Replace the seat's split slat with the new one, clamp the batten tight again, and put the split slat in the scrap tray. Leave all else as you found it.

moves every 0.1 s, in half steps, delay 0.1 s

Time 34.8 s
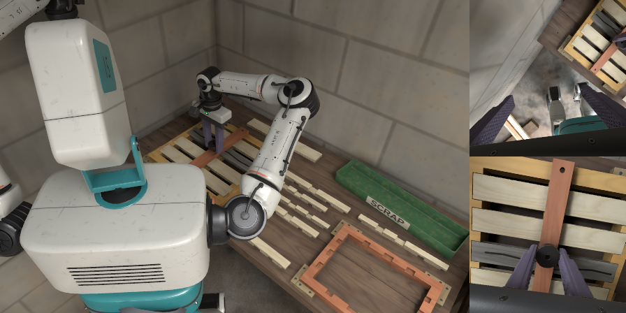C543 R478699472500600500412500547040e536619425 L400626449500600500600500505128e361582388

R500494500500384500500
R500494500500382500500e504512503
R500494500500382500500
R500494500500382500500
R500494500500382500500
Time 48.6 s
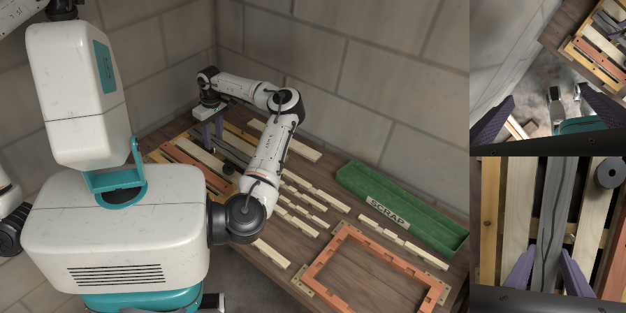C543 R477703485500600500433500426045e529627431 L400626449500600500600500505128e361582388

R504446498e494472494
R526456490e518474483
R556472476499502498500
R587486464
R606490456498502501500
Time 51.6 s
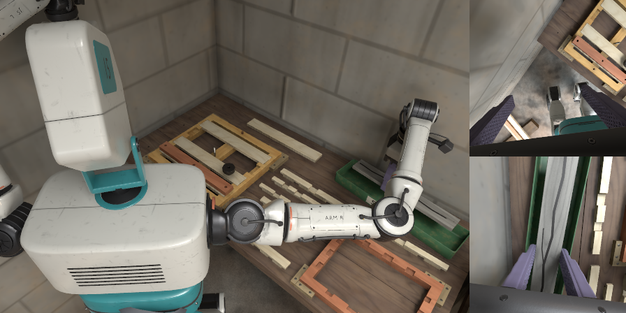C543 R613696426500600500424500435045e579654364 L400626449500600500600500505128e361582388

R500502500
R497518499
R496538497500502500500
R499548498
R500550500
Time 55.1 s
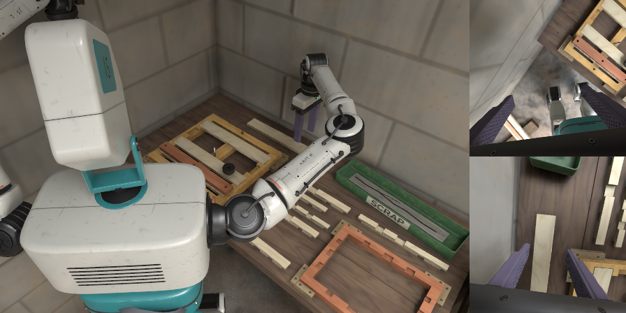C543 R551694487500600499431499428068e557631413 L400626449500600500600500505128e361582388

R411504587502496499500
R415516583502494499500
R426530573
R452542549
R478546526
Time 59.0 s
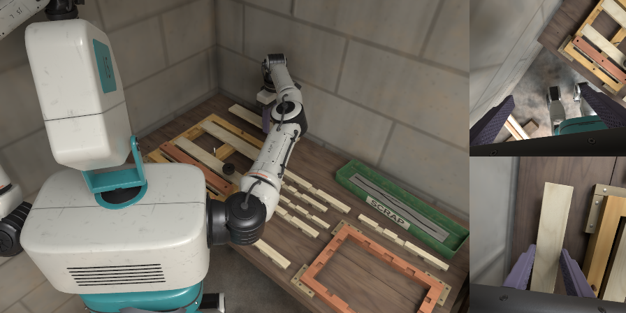C543 R529703508500600500433500426045e531637433 L400626449500600500600500505128e361582388

R481450483e514460483
R464474463e544460469
R446488443
R430494431
R418498422
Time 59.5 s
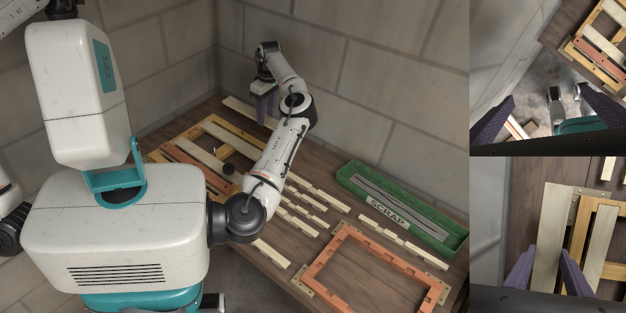C543 R520693498501600500433501426045e541627425 L400626449500600500600500505128e361582388

R413498416
R412500414
R415504416
R430512431e502486492
R447518449
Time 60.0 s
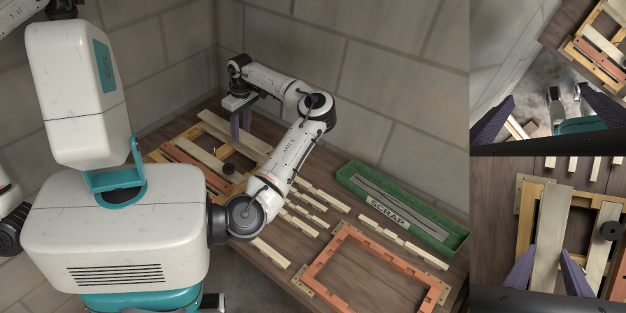C543 R497694476501600501433501426045e546623419 L400626449500600500600500505128e361582388

R468530470
R488538491
R497534499
R500526500
R500514500
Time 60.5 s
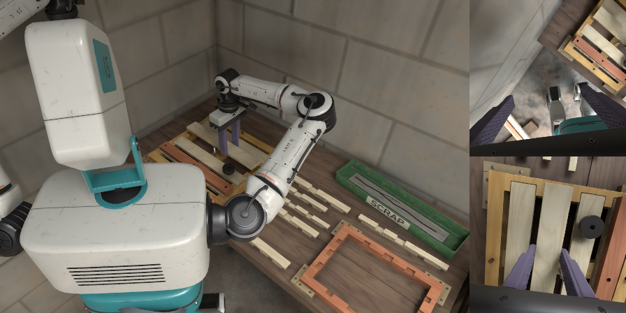C543 R491702471500600499433500426045e546625421 L400626449500600500600500505128e361582388

hold
hold
R500500500493500508500
R498502501485500515500
R498508501488498511500
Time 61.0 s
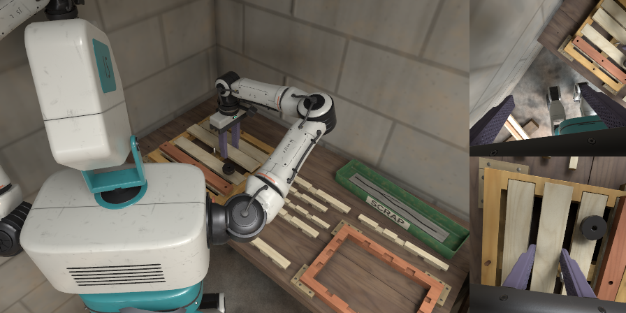C543 R492703471496600496433494426045e547627421 L400626449500600500600500505128e361582388

R500510500
R501506502
R504504503502502499500
R501506502506500494500
R501508502511500492500
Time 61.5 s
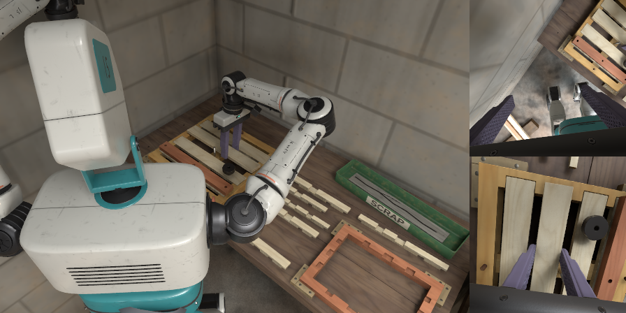C543 R491705471494600493434490426045e546628421 L400626449500600500600500505128e361582388

R501510502511500492500
R502508499508500493500
R500508500505500497500
R500508500
hold
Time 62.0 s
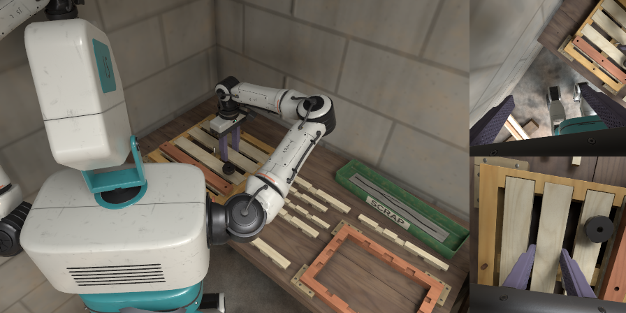C543 R491708471500600501433500426045e546627421 L400626449500600500600500505128e361582388

hold
R500502500
hold
R500502500500500500510
R500502500500500500505
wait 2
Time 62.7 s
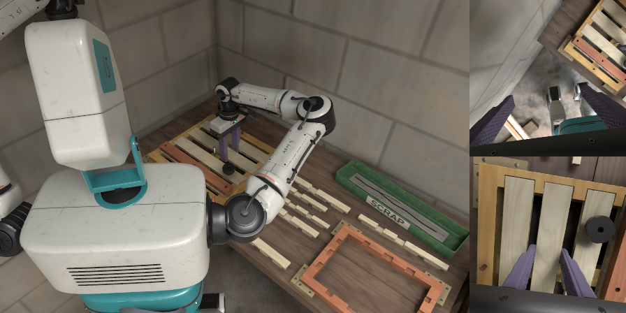C543 R491708471500600500433500426055e546628421 L400626449500600500600500505128e361582388

R500498500
R500482500
R500464500
R500448500
R497440499500500500504e493472492
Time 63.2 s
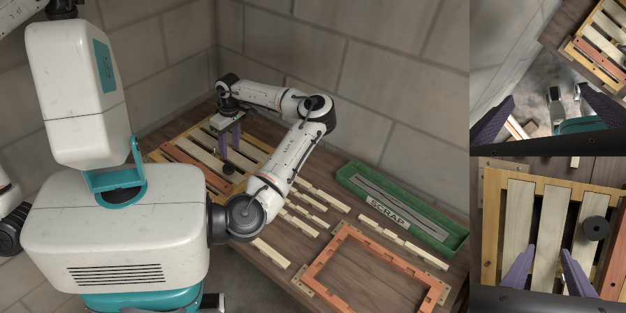C543 R492701471500600500433500426050e546625420 L400626449500600500600500505128e361582388

R480450488
R459468475
R433486461
R415496449
R408500443
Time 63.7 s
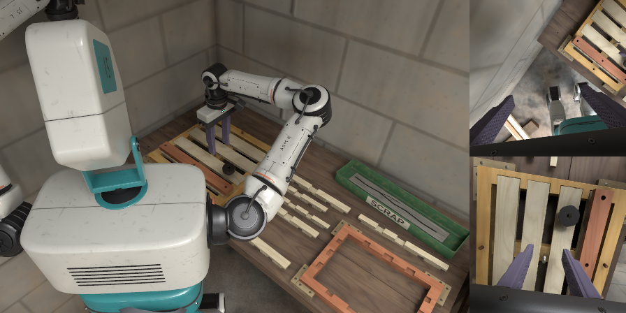C543 R478693463500600500433500426054e540619422 L400626449500600500600500505128e361582388

R411504446e451478518
R432514460
R459522475
R480518488
R494506497
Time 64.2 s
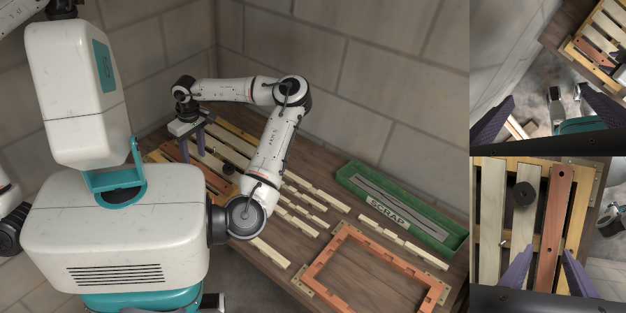C543 R462697454500600500433500426054e531617426 L400626449500600500600500505128e361582388

hold
hold
R500514500
R500526500
R500530500
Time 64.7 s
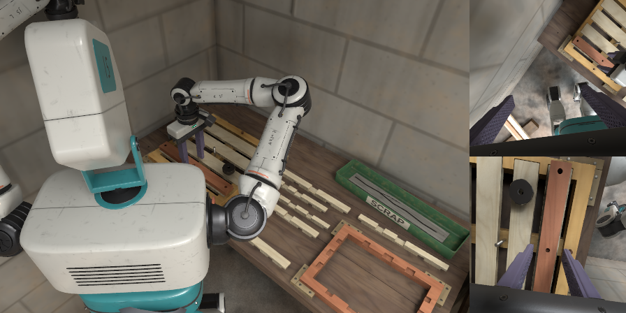C543 R462700454500600500433500426054e531618426 L400626449500600500600500505128e361582388

R500526500
R502520499
R500514500
R501508502
hold
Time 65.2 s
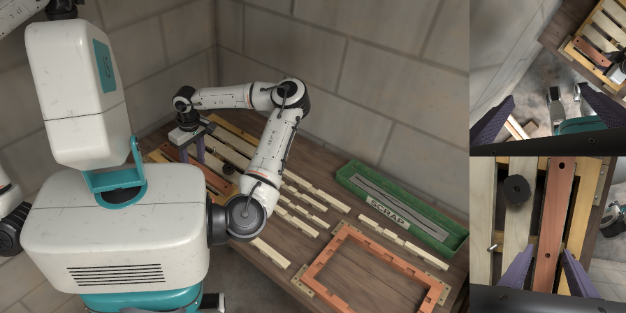C543 R462705454500600500433500426054e531620427 L400626449500600500600500505128e361582388

hold
R500498500500500500460
R500498500500500500460
R500500500500500500460
R500500500500500500461
hold
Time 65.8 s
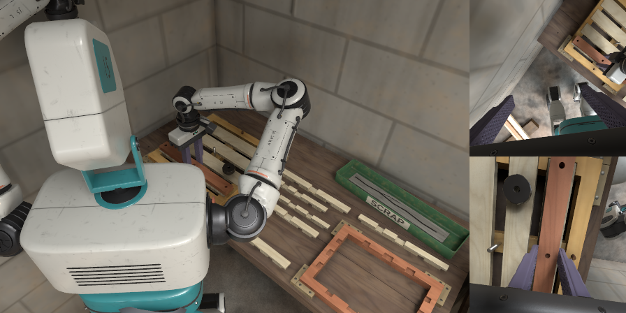C543 R462705454500600500433500426036e531620427 L400626449500600500600500505128e361582388

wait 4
R500486500
R500472500
R498456501
R501448502500492500500
R513454516500456500500e510490490
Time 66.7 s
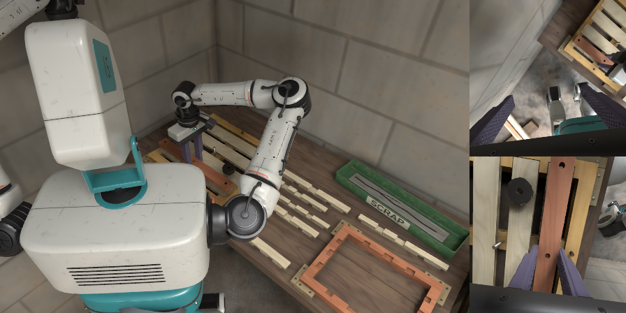C543 R462698454500600500434500425036e531617426 L400626449500600500600500505128e361582388

R528468530500418500500e518508495
R536484542500398500500e521522500
R542494548500392500500e520528503
R543500549502392499500e518528504
R542506548502394499500e514526504
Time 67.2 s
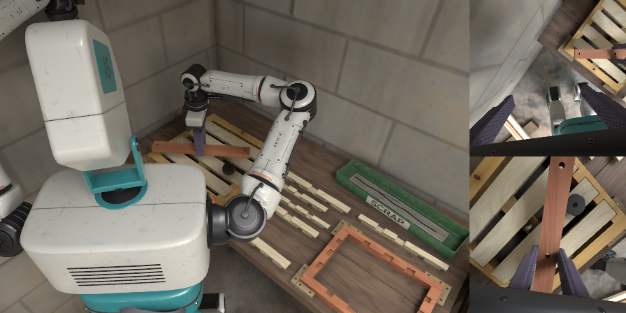C543 R471691464499600500510500401036e537623425 L400626449500600500600500505128e361582388

R535516540501398497500
R528522530501410497500
R516516516502446499500
R506506506500482500500
hold
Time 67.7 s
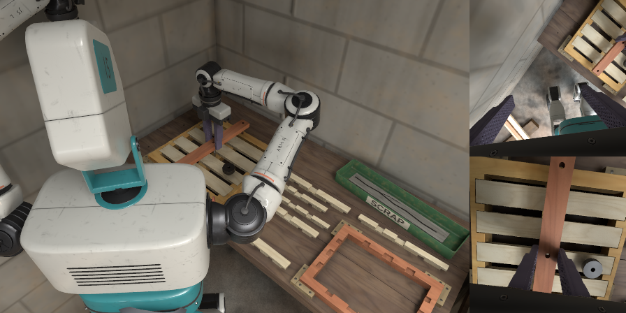C543 R479695471500600500574500433036e539628426 L400626449500600500600500505128e361582388

hold
R500502500
R500506500
R500512500
R500516500
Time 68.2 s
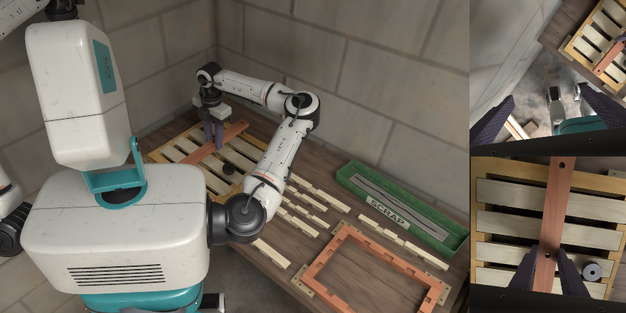C543 R478696472500600500574500433036e539629427 L400626449500600500600500505128e361582388

R500520500
R500522500499500503500
R500520500
R500516500
R500514500
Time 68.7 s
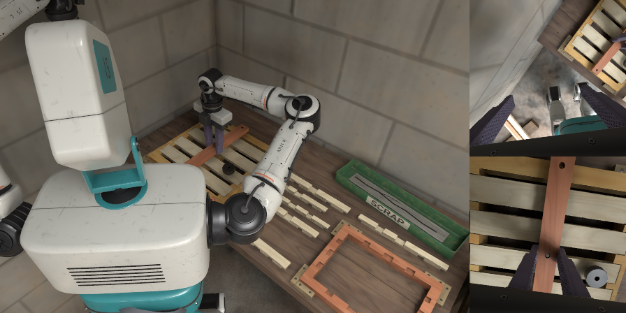C543 R478702472499600500574501433036e539631427 L400626449500600500600500505128e361582388

R500512500501500497500
R500510500
R500506500
R500504500
hold
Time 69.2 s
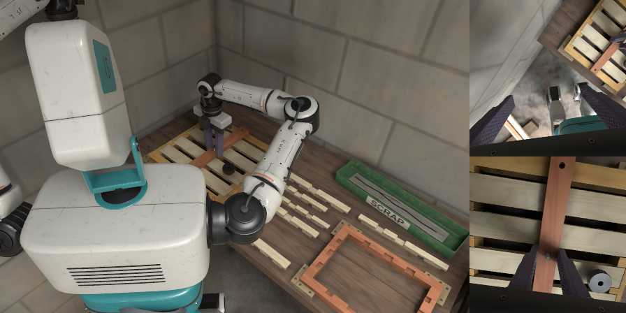C543 R478705472500600500574500433036e539632427 L400626449500600500600500505128e361582388

hold
R500502500500500500514
hold
hold
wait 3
R500492500
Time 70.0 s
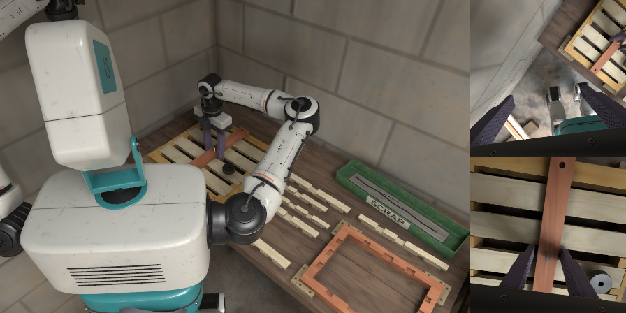C543 R478705472500600500574500433050e539632427 L400626449500600500600500505128e361582388

R500478500
R500464500
R500456500
R506460490500484500510e506478490
R517472473500454500500
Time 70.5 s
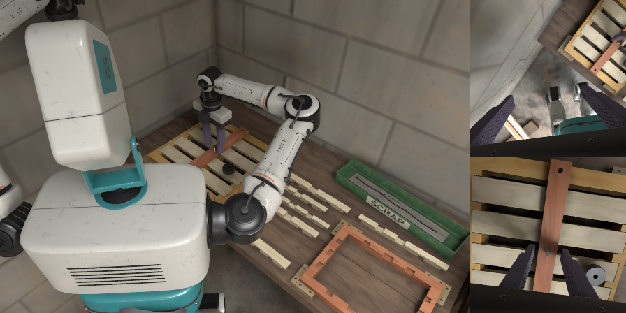C543 R479697471500600500575500434050e540628426 L400626449500600500600500505128e361582388

R525484454500430500500
R530494443500414500500
R534498438499408498500
R536500437499408498500e547512465
R532504442499414498500e543508465
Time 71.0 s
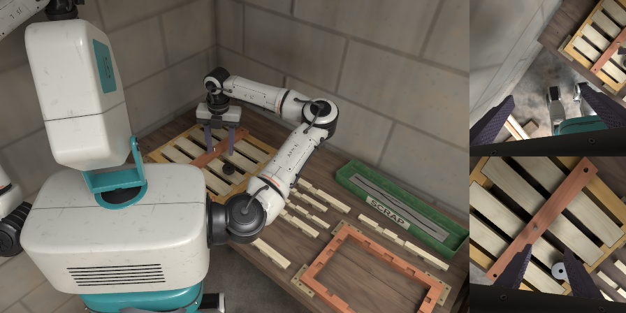C543 R486694458500600501600500501060e552630417 L400626449500600500600500505128e361582388

R526508452499426498500e536508469
R517508468497450499500
R508504486497478499500
hold
hold
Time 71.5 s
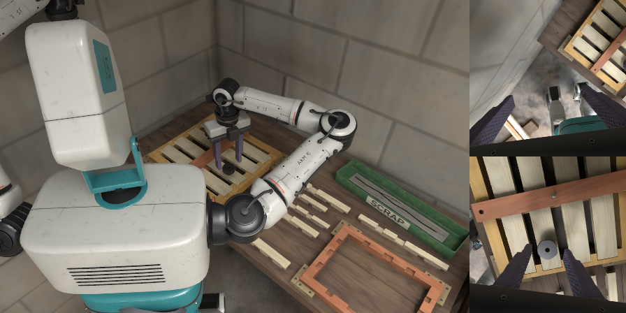C543 R491695448500600500588500547060e557632413 L400626449500600500600500505128e361582388

R499516498500500500494
R499532498
R500538500
R498534501
R500524500
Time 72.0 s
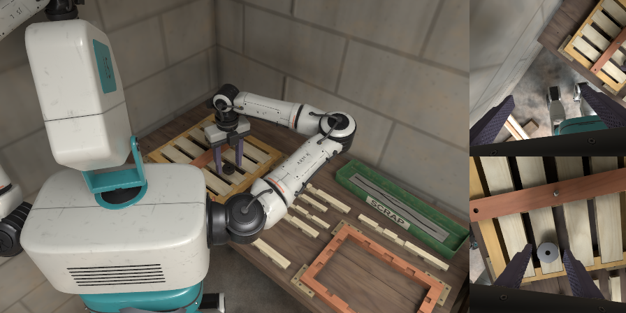C543 R491701448500600500588500547054e558635414 L400626449500600500600500505128e361582388

R500514500
R500506500
hold
hold
R500500500500500500460
R500500500500500500460
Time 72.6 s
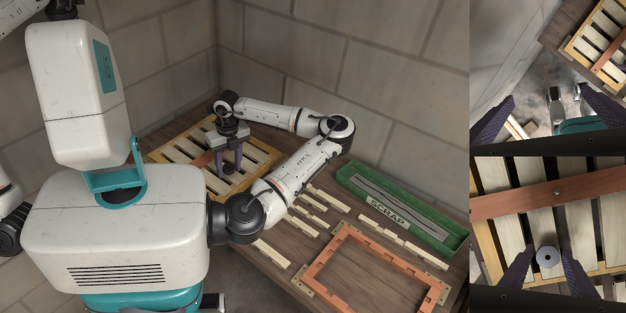C543 R491704448500600500588500547054e558636414 L400626449500600500600500505128e361582388

R500500500500500500460
hold
R500500500500500500460
R500500500500500500490
R500500500500500500490
R500500500500500500490
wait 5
R500488500
R500476500
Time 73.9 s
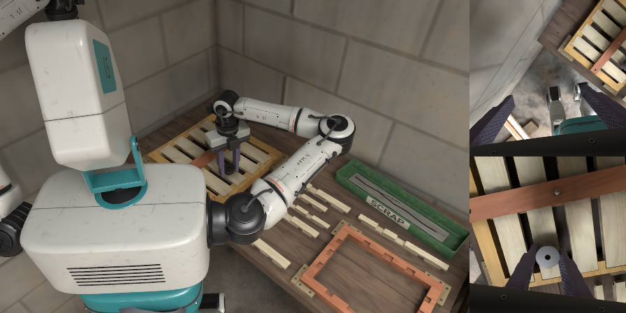C543 R491704448500600500588500547040e558636413 L400626449500600500600500505128e361582388

R500464500
R499458503
R492460514498498501500
R484468529500494500500
R471480552500490500500e457484535
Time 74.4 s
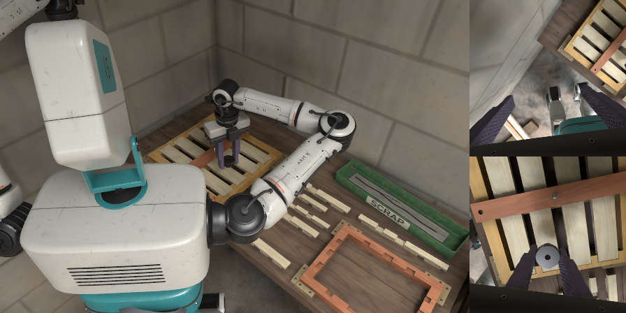C543 R490694450500600500588500548040e555632415 L400626448500600500600500505128e361582388

R461490569500488500500e446486543
R459500575500490500500e440490544
R461506571502490499500e444500540
R471514555503492501500
R481518536503494501500
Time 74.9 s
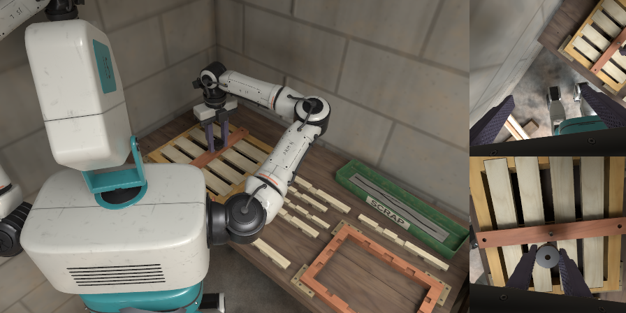C543 R480693468500600499583501556040e540631426 L400626449500600500600500505128e361582388

R492514518
hold
hold
hold
R500504500
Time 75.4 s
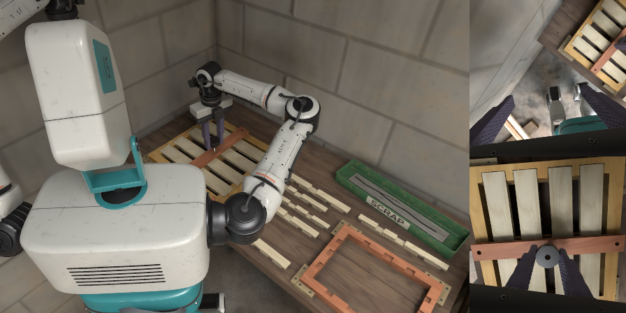C543 R478695472500600500582500558040e539632427 L400626449500600500600500505128e361582388

R500508500
R500512500
R502514499
R502514499
R500514500
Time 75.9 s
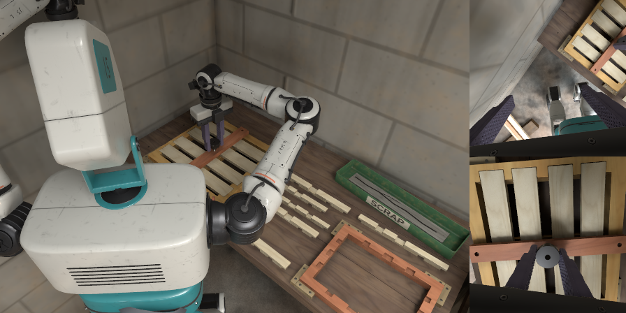C543 R478698472500600500582500558040e539633428 L400626449500600500600500505128e361582388

hold
R500504500
hold
hold
R500504500500548500500
R500504500500596500500
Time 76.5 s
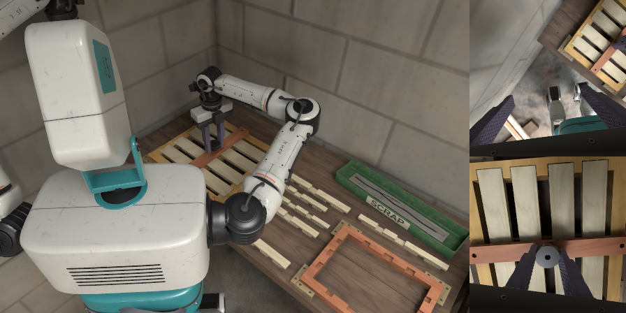C543 R478699472500600500584500554040e539633428 L400626448500600500600500505128e361582388

R500504500500614500500e500484496
R500504500500616500500
R500504500500616500500
R500504500500616500500
R500504500500616500500
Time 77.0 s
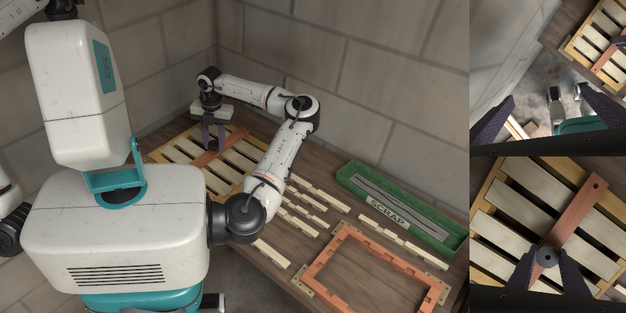C543 R478699472500600500588500453040e539630427 L400626448500600500600500505128e361582388

R500504500500616500500e498486496
R500504500500616500500
R500504500500618500500
R500504500500618500500e496486497
R500504500500616500500
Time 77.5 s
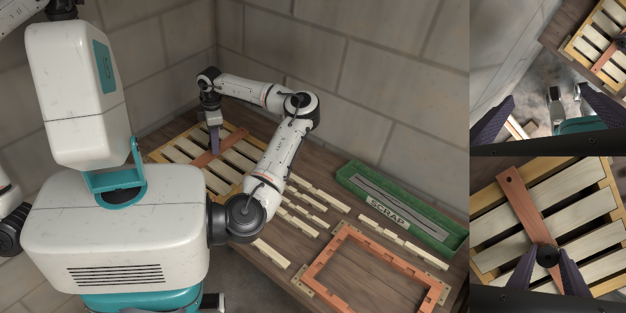C543 R478699472500600500499500400040e538627426 L400626448500600500600500505128e361582388

R500504500500616500500
R500504500500616500500e495484496
R500504500500616500500
R500504500500616500500
R500504500500616500500
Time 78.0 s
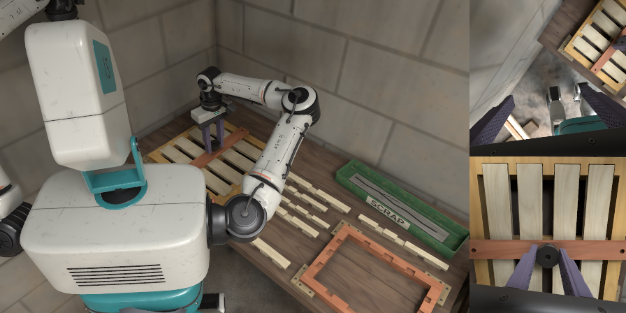C543 R478699472500600500411500454040e537623425 L400626448500600500600500505128e361582388

R500504500500616500500e493478495
R500504500500616500500
R500504500500616500500
R500504500500616500500
R500504500500616500500
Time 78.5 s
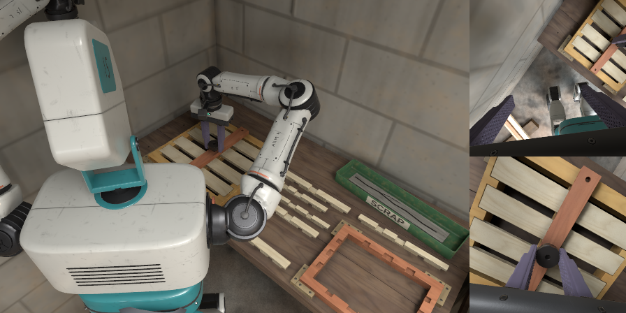C543 R478699472500600500418500557040e535618424 L400626448500600500600500505128e361582388

R500504500500616500500e487476493
R500504500500616500500
R500504500500616500500
R500504500500608500510
R500504500500568500509
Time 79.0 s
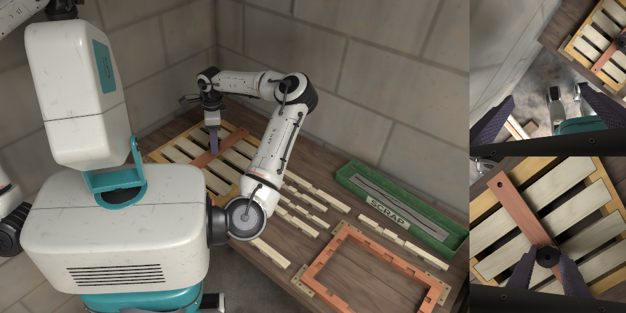C543 R478699472500600500512500599040e532612423 L400626448500600500600500505128e361582388

hold
R500504500500504500500
hold
hold
hold
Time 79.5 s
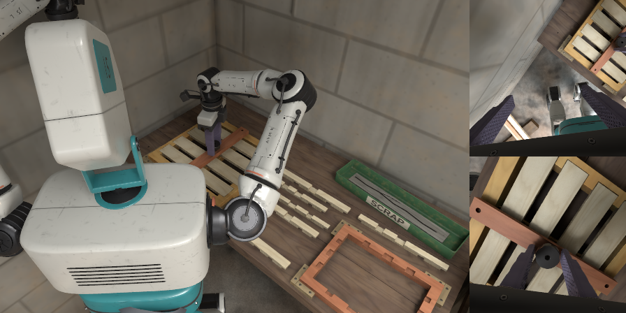C543 R478700472500600500532500595049e531611422 L400626449500600500600500505128e361582388

hold
R500498500500452500500
R500498500500402500500
R500500500500386500500
R500502500500386500500e509516504
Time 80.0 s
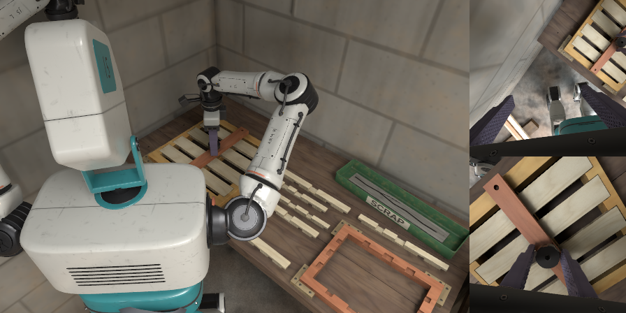C543 R478700471500600500475500597049e534615423 L400626449500600500600500505128e361582388

R500500500500384500500
R500500500502384499500
R500500500500384500500
R500500500500384500500
R501500502500386500500
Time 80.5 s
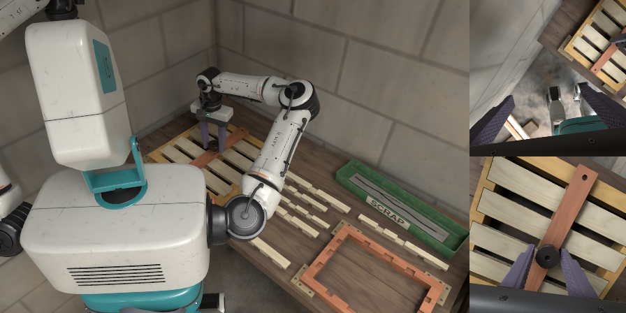C543 R478700472500600500403500522049e536620425 L400626449500600500600500505128e361582388

R500500500500386500500e505512502
R500500500500384500500
R500500500500384500500
R500500500500384500500
R500500500500384500500e504510503
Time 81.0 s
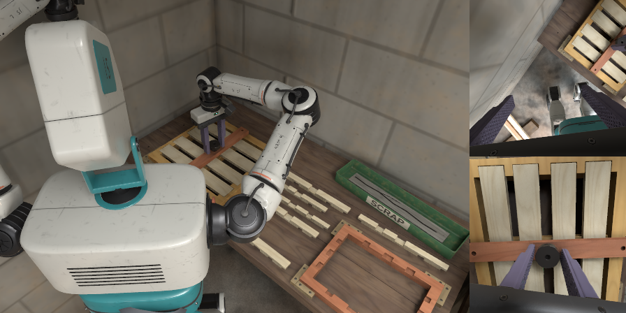C543 R478700472500600500435500424049e538625426 L400626449500600500600500505128e361582388

R500500500500386500500
R500500500500386500500
R500500500500384500500
R500500500500384500500
R500500500499384498500e499508503
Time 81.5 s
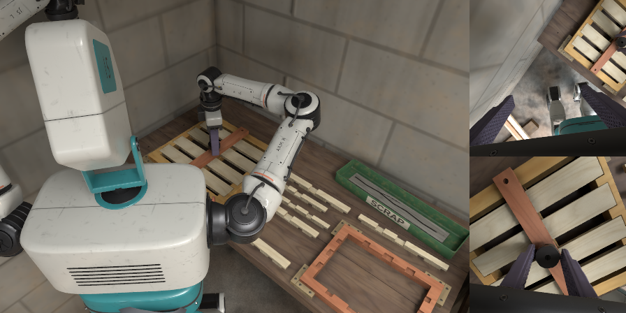C543 R478699472500600500538500407049e539629427 L400626449500600500600500505128e361582388

R500500500499384498500
R498498501500386500500
R500500500500386500500
R500500500500384500500e501508502
R500500500500392500460
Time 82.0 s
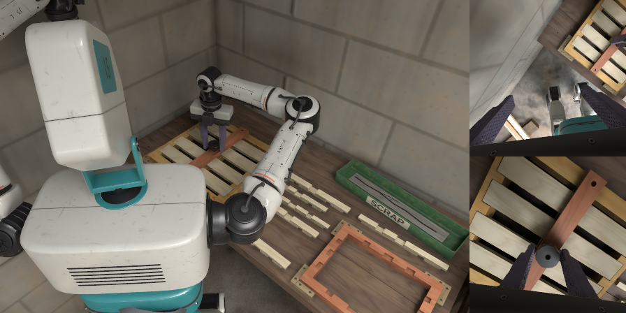C543 R478699472500600500600500491049e539632427 L400626449500600500600500505128e361582388

R500500500500434500460
R500500500500476500460
R500500500
R500500500500500500460
hold
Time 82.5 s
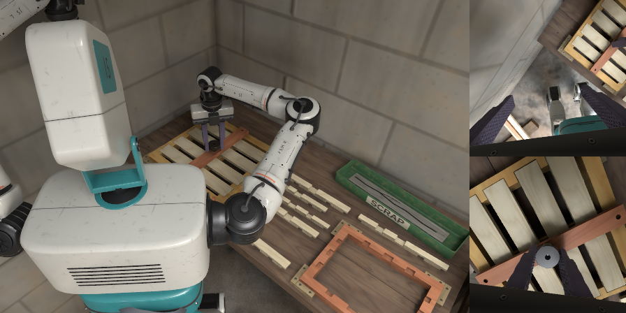C543 R478699472499600500598501521040e539633427 L400626449500600500600500505128e361582388

R500500500500508500500
R500500500500550500500
R500500500500596500500
R500500500500614500500e496484497
R500500500500618500500
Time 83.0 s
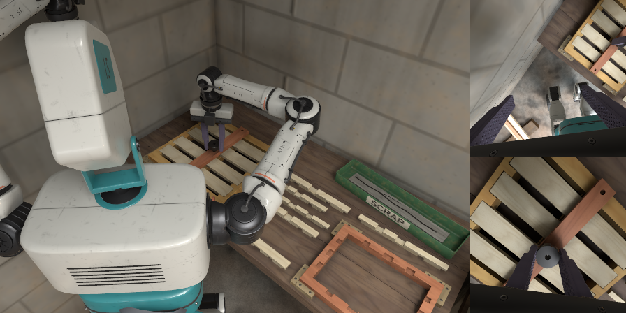C543 R478699472500600500593500463040e539631427 L400626449500600500600500505128e361582388

R500500500500618500500
R500500500500618500500
R500500500500620500500e495484498
R500500500500620500500
R498500501500618500500
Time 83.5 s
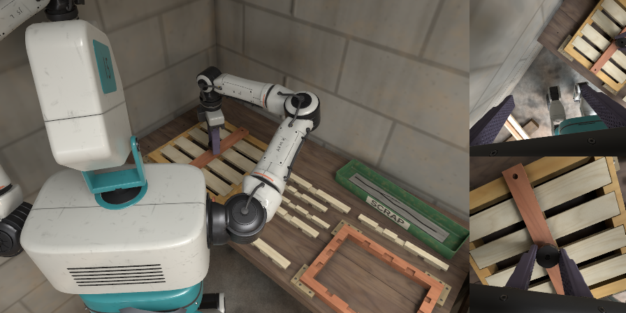C543 R478699472500600500507500400040e538627426 L400626449500600500600500505128e361582388

R498500501500618500500e495482496
R498500501500618500500
R498500501500618500500
R498500501501618502500
R498500501501620502500e497482495
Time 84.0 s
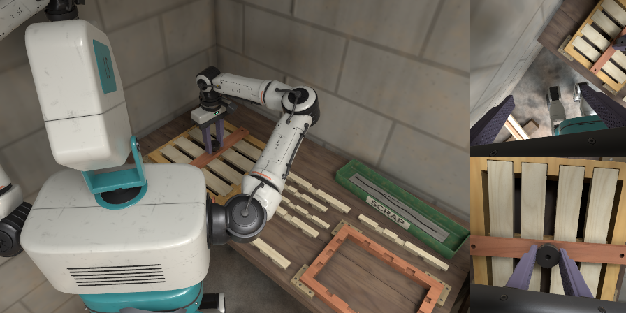C543 R478699471500600500414500450040e537624426 L400626449500600500600500505128e361582388

R498500501501620502500
R498500501501618502500
R498500501500618500500e492480493
R498500501500618500500
R500500500501618502500
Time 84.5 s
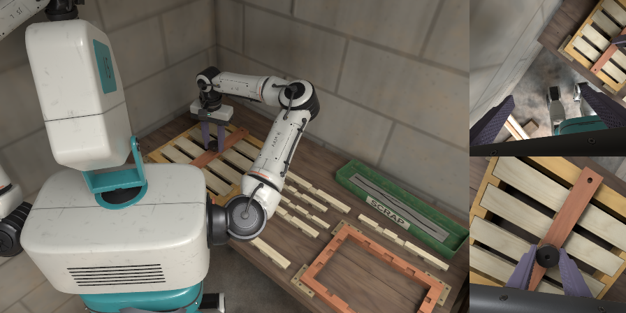C543 R478699471500600500417500556040e535618424 L400626449500600500600500505128e361582388

R500500500501618502500
R500500500500620500500e487474493
R500500500500620500500
R500500500502618499500
R500500500502610499510
